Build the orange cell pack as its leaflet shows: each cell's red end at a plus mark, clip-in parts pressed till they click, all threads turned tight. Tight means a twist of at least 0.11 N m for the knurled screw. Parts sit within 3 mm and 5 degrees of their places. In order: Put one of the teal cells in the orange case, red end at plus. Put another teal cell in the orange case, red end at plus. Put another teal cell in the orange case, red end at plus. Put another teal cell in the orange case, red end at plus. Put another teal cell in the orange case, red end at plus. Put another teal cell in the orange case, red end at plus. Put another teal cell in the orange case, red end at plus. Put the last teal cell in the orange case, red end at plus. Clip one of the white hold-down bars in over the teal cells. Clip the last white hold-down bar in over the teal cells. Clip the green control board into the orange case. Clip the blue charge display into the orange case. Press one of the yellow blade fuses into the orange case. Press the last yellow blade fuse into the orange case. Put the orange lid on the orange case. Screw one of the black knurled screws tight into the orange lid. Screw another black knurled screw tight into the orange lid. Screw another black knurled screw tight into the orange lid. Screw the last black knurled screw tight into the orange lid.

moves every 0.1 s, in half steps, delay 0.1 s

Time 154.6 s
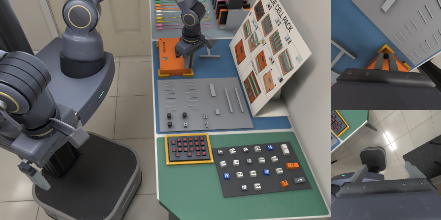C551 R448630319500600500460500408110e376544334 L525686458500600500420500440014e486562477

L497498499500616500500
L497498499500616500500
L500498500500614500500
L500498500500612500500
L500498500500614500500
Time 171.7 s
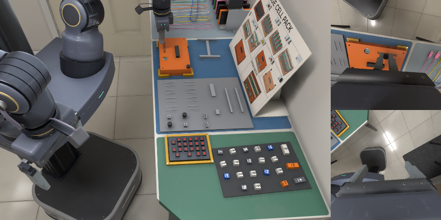C551 R448630319500600500460500408110e376544334 L498678490500600500479500598014e472549465

L490500576500400500500e551528483
L495504558500424500500e558534472
L499512527502464499500e544528483
L497514507e523516495
L497508499e509506499
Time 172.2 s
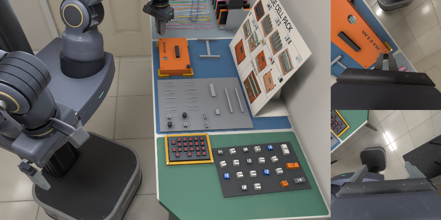C551 R448630319500600500460500408110e376544334 L496680504500600500424500565014e483556462

Le501502502
hold
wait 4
L498508501
L500516500
L500516500
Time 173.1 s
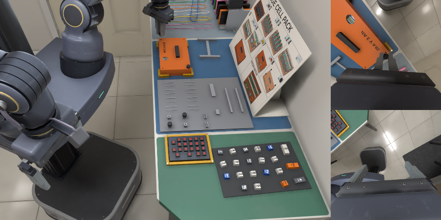C551 R448630319500600500460500408110e376544334 L496681504500600500425500566014e485557463

L498510501
L498508501
L498510501
hold
hold
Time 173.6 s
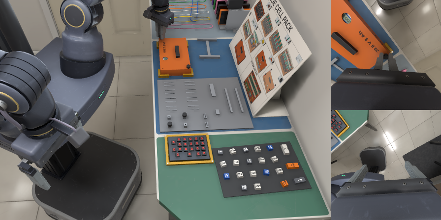C551 R448630319500600500460500408110e376544334 L497685504500600500425500566014e487559465

hold
L497504499
L497508499500508500500
L497506499498548501500
L498502501500592500500
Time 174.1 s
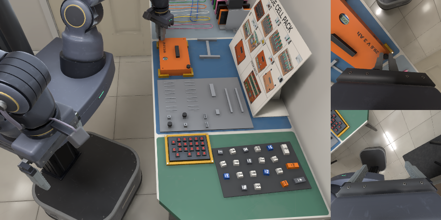C551 R448630319500600500460500408110e376544334 L497686504500600500429500571014e488560466

L498500501500612500500
L498500501500614500500
L500500500500616500500
L500500500500616500500
L500500500499616498500
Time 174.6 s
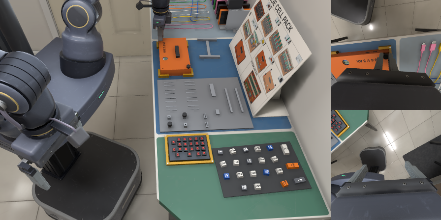C551 R448630319500600500460500408110e376544334 L496686504500600500525500597014e482557474

L500500500499616498500
L500500500500616500500
L500500500500616500500
L500500500500612500500
L499500498500616500500
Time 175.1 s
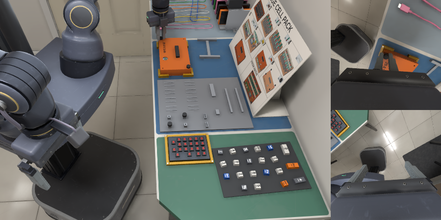C551 R448630319500600500460500408110e376544334 L497686505500600500597500522014e476556481

L499500498500614500500
L499500498498614501500
L499500498498614501500
L499500498500616500500
L499500498500616500500
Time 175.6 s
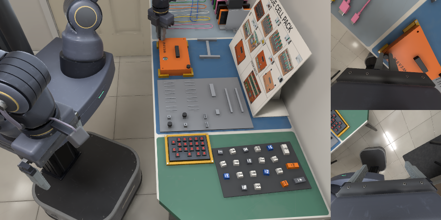C551 R448630319500600500460500408110e376544334 L497686504500600500566500425014e471556487

L499500498500616500500
L499500498500614500500
L497500499500612500500
L497500499500614500500
L497500499500616500500
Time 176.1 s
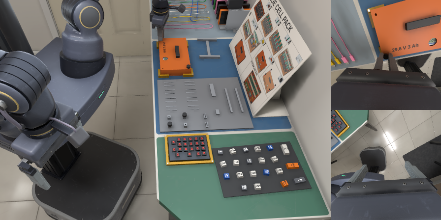C551 R448630319500600500460500408110e376544334 L497686504500600500464500407014e466556492

L497500499500616500500e482506524
L497500499500616500500
L497500499500614500500
L497500499500612500500
L497500499500614500500
